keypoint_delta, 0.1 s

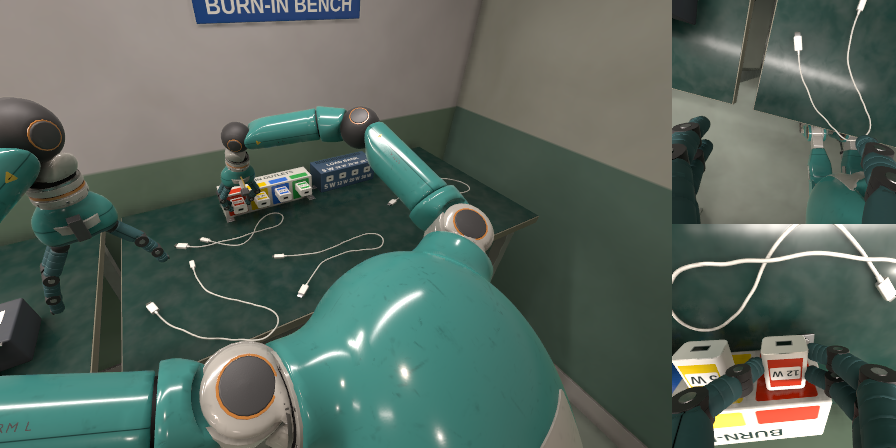R -279 532 776, -19 96 21, -87 -6 -50, 34, tips 0 -25 145, 12 26 147, -12 26 146. L -348 376 340, 1 100 0, 75 0 66, 126, tips 0 75 145, 12 -74 147, -12 -74 147. Base. Camera 600, 1 62 79, 100 -2 0

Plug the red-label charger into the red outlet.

R500500501504500502497500497t500498500i500502500m500502500 L500500500 B500500500
